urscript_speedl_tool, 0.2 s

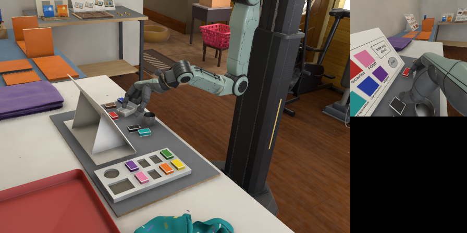R -142 611 1185, -47 78 -40, -64 1 77, 44, tips 19 13 149, 20 99 150, 8 53 89, -14 48 80. Base. Camera 689, 3 47 88, 100 -6 0

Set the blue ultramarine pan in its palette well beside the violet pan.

speedl(in_tool([-0.069, 0.209, -0.042, 0.04, 0.05, -0.04]), a=5)
rq_move(158)
set_thumb([0.000, 0.000, 0.000])
set_index([0.000, 0.000, 0.000])
set_middle([0.000, 0.000, 0.000])
set_ring([0.000, 0.000, 0.000])
set_base([0.000, 0.000, 0.00])
